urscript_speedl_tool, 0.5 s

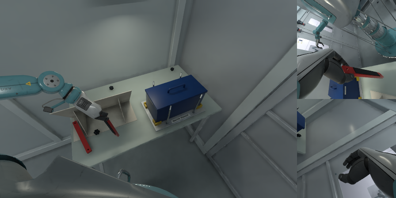R 547 408 172, 43 84 32, 29 -46 84, 30, tips 15 24 124, 21 69 125, 4 69 125. L -193 470 298, 22 93 30, -84 2 54, 13, tips 16 -27 125, 16 -64 125, 7 -45 62. Base. Head 18 50. Camera 1512, 0 77 64, 100 0 0

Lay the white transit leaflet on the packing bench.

speedl(in_tool([0.000, 0.000, 0.000, 0.00, 0.00, 0.00]), a=5) # right
rq_move(176) # right
set_thumb([0.000, 0.000, 0.000]) # right
set_index([0.000, 0.000, 0.000]) # right
set_middle([0.000, 0.000, 0.000]) # right
speedl(in_tool([-0.025, -0.007, 0.035, 0.03, 0.08, 0.09]), a=5) # left
rq_move(255) # left
set_thumb([0.000, 0.000, 0.000]) # left
set_index([0.000, 0.000, 0.000]) # left
set_middle([0.000, 0.000, 0.000]) # left
set_base([0.000, 0.000, 0.000])
set_head([0.00, 0.00])
